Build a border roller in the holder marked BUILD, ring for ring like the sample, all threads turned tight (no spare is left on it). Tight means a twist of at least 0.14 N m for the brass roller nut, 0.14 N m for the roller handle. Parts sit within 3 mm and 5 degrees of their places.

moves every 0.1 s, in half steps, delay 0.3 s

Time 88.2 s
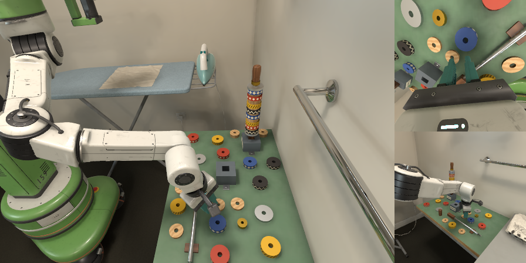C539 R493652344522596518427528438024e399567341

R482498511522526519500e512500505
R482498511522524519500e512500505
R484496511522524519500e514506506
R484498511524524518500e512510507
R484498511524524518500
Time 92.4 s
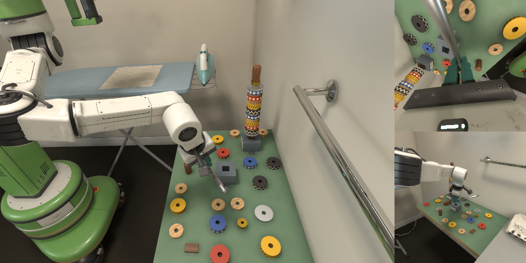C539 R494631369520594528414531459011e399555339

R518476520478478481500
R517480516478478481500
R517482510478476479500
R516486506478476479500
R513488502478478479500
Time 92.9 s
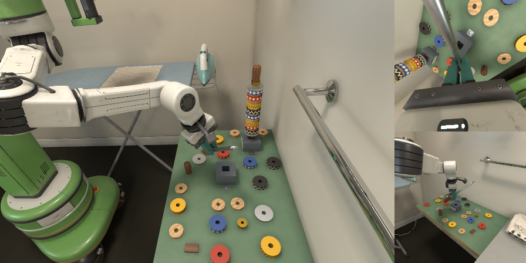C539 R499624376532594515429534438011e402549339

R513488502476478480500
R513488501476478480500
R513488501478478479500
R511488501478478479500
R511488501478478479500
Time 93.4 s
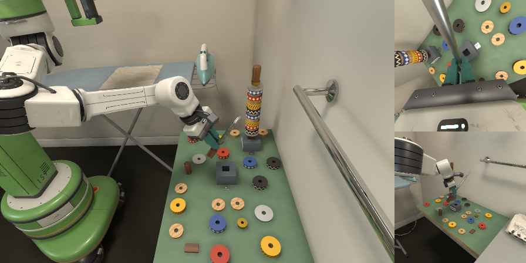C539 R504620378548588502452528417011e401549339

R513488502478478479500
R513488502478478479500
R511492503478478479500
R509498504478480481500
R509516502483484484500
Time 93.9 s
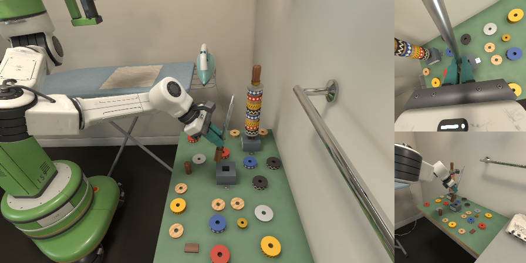C539 R507618379564577496475516404011e398553338

R504530501488488489500
R500526500494492493500
R500508500
hold
hold
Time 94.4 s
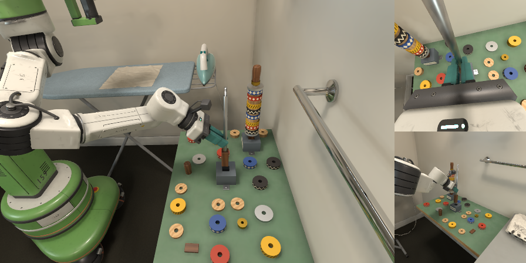C539 R510620379576565495493501400011e395562338

R498512501
R497528503
R497540503
R498542501
R498546501
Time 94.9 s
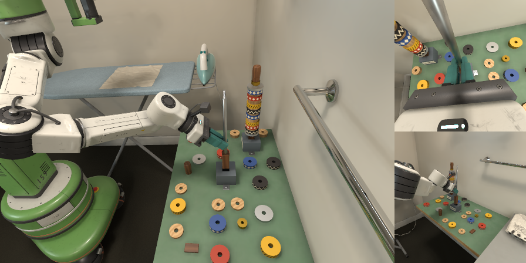C539 R510622379576564496494500400011e395565339

R500540500500500500517
R500526500
R500510500
hold
hold
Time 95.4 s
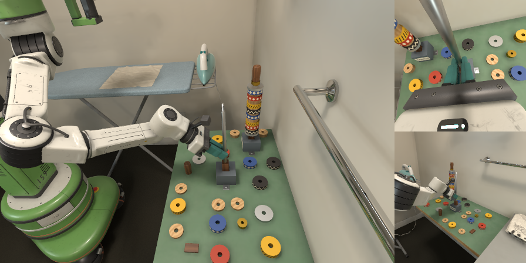C539 R510634379577564495494500400011e394574341

hold
hold
hold
hold
hold
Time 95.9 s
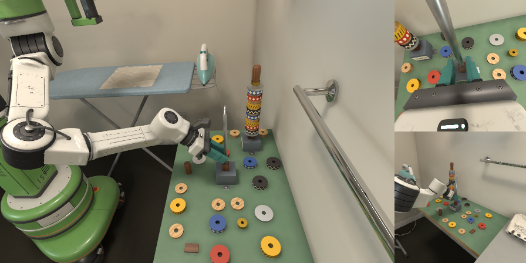C539 R510635380577564495494500400028e394575341

hold
R463494502500500500540
R432490496501502502540
R442496464501508502540
R476510432501512502540
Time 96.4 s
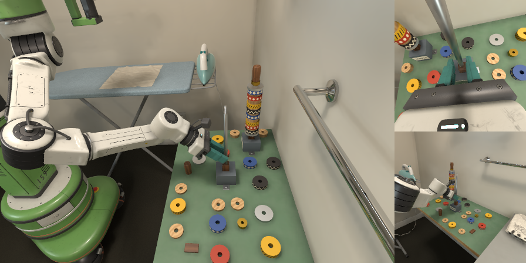C539 R510635379577564495494500400028e394575341

R511522414501516502533
R536526407501518504500
R556530411501518504500
R565530415501520502500
R573532427501522502500
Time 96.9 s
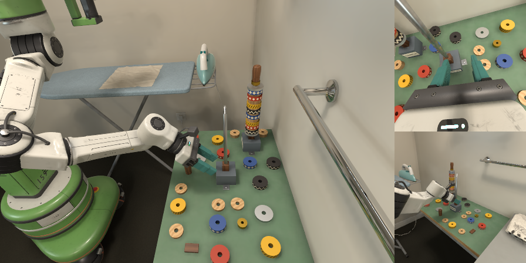C539 R501636368575565489486500401054e384574338

R580534436501524504500
R587534448501524504500
R590534460501524504500
R582530475499522502500
R568524483499518502500
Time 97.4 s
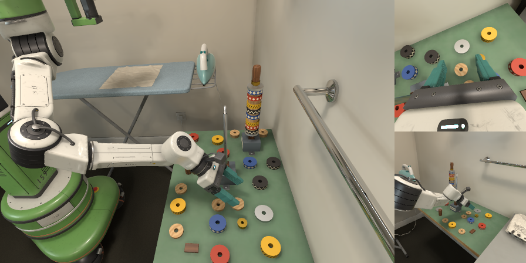C539 R518645347570568477468501405069e399576344

R540514493
R514504498500504500500
hold
hold
hold
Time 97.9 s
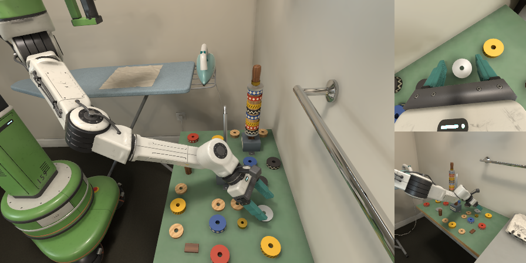C539 R537652339563570466453500412069e420580358

R500514500
R502530499
R501536502
R500528500500500500460
R500516500500500500460
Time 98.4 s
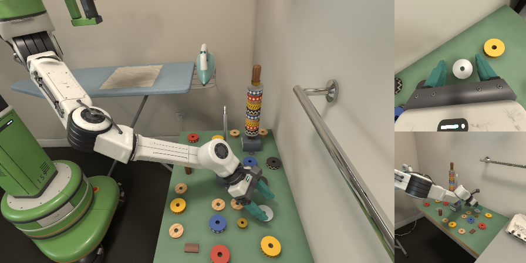C539 R537653339563569466452500412069e421581359

R500508500500500500460
hold
R500500500500500500460
R500498500500500500460
R500498500500500500490
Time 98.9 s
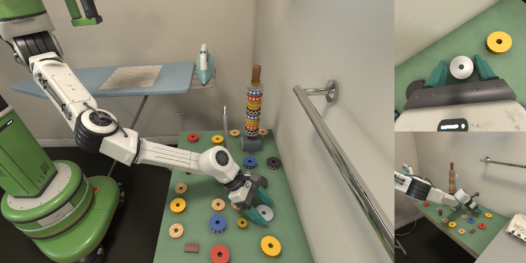C539 R537660340563570466452500412062e422585362

R500498500500500500490
R500498500500500500490
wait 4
R499460502500498500500
R495420505500496500500
R491394513500490500500
R486392525500484500500
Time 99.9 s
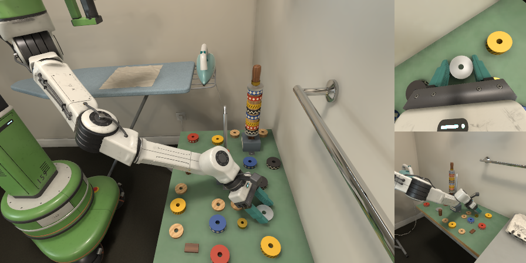C539 R538660340563570466452500412054e422585362

R482388530500480500500
R479390535500478500500
R479390537500476500500
R479390537501474502500
R479390537501474502500
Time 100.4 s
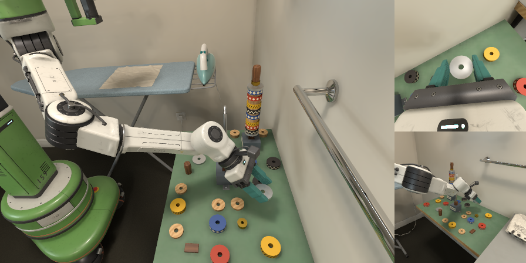C539 R535634344567569472462500408054e415568349

R479390537500476500500
R479390537500476500500
R477390538500474500500
R475392543500474500500
R470398548501476502500
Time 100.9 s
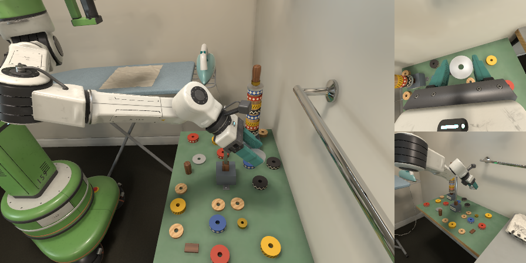C539 R529606354571569487483500401054e407543342

R464418558502480501500e466432505
R456442566502484499500e463472494
R453470569500488500500e468494490
R456490566500492500500
R469516546500494500500
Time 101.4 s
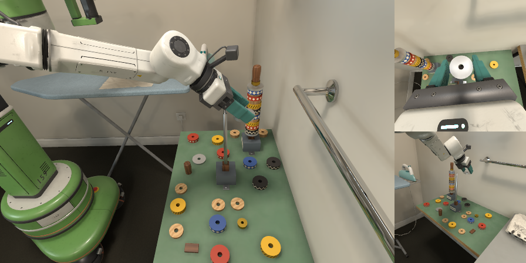C539 R522579366572570503504500400054e399518343

R484530523
R494536508
R499534502
R500522500
R500508500
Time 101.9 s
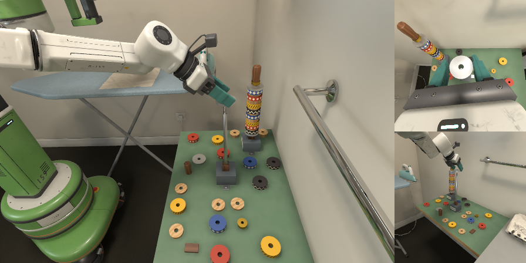C539 R512579379571569508511500401054e394520340

hold
hold
R499502498
R498506499
R498516499
R500526500
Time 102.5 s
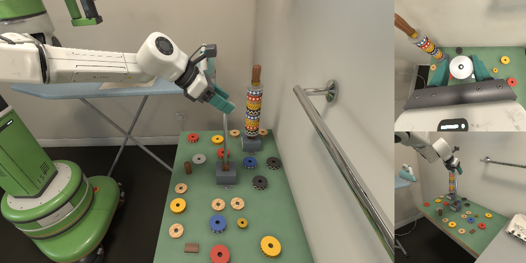C539 R512584380571569508511500401054e394525339

R500536500
R500546500
R500566500
R500584500
R498596501
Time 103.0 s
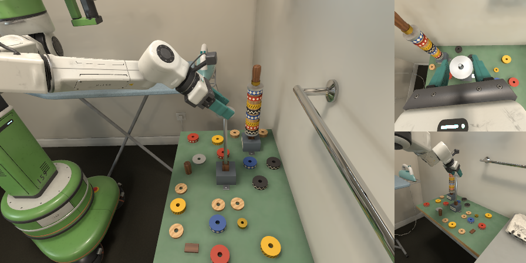C539 R512589380571569508511500401054e395530338

R498598501
R501600502
R500600500
R498598501
R498592501
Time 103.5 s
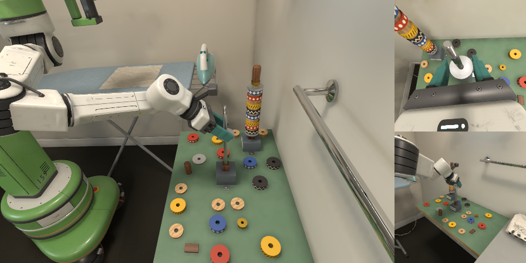C539 R512611380571570508511500401054e396550337

R500578500
R499558498500500500514
R499530498
hold
hold
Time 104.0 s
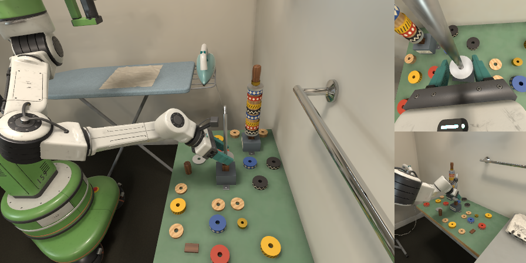C539 R512636380571569508512500401054e396571341

R498498501
hold
hold
hold
R463496496
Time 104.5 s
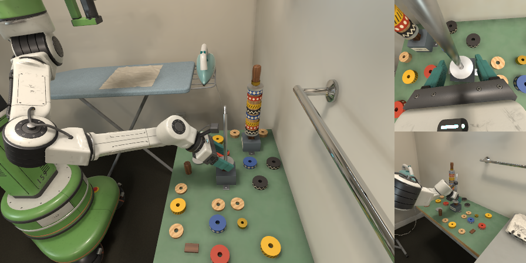C539 R512640380571569508512500401068e396574342

R429492491500502500496e431508482
R419488492500512500500
R435486498500522500500
R465486502500530500500
R495486504500536500500
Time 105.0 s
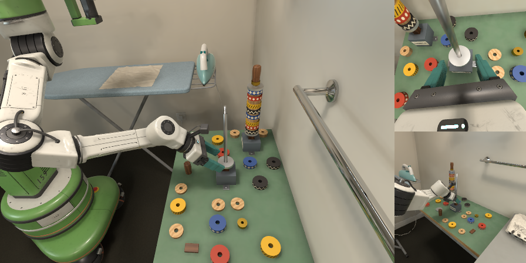C539 R502639378572570507510500400068e388575339

R510488507500538500500
R511488509500538500500
R511486509500538500500
R509486508500538500500
R509486508500538500500
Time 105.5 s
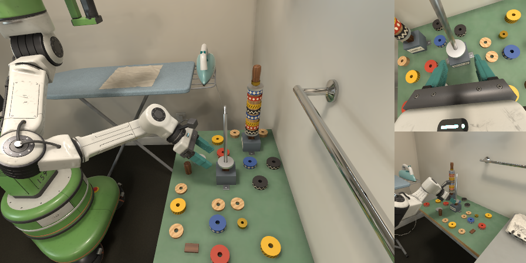C539 R497635379571569486480500402064e383584342

R509486508500538500500
R509488508498538501500
R509486510498538501500
R517480516500538500500
R527474528500536500500
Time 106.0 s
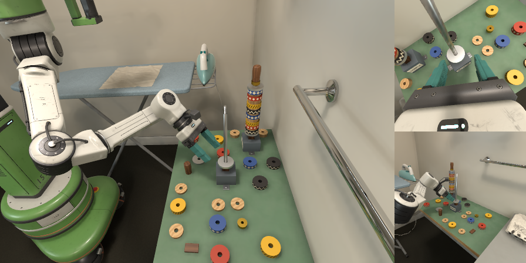C539 R500632381561570463448500415064e396592350

R542462546500524500500
R559452560500510500500
R572450565500498500500
R578458557498494501500
R580490525500498500500
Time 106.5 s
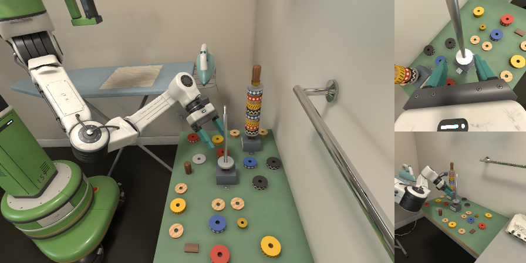C539 R507625389548570447426500433064e414594362

R575526487499506498500
R560556454499514498500
R544570434499518498500
R533578424500518500500
R531580425500518500500
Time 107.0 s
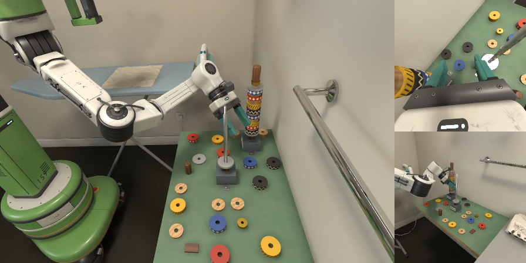C539 R527623395547570446425499434064e432587374

R529578425500518500500
R529576427501518498500
R525568435501516498500
R520556446500514500500
R510532468
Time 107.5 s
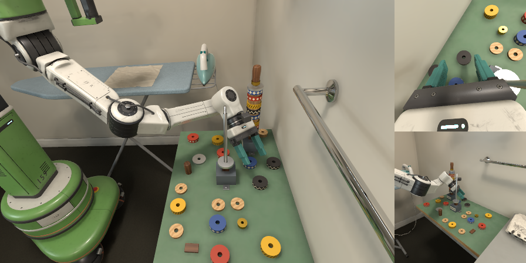C539 R536641379538570439415499447064e435590382

R503512487
R498502494499500498500
hold
hold
R500516500
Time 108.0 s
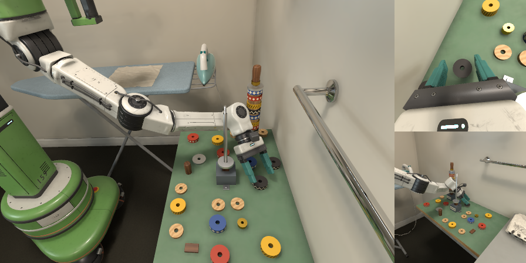C539 R540652368532570436411500455064e440591392

R500532500
R498536501
R500528500500500500460
R500518500500500500460
R500508500500500500460
